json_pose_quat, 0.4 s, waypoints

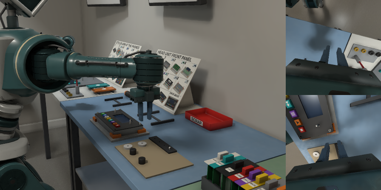R 425 -237 86, 0 0 -100, 98 -20 0, 26. L 401 354 130, -1 0 -100, 19 98 0, 23. Base. Camera -311 -1129 507, 61 75 -27, 78 -63 0
{"right": {"position": [0.425, -0.237, 0.086], "rotation": [0.000, 0.775, 0.631, 0.002], "gripper": 0.026}, "left": {"position": [0.401, 0.354, 0.130], "rotation": [0.003, -0.097, -0.995, 0.002], "gripper": 0.023}, "base": [0.000, 0.000, 0.000]}

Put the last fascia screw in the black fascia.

{"right": {"position": [0.407, -0.395, 0.074]}, "left": {"position": [0.401, 0.353, 0.130]}}
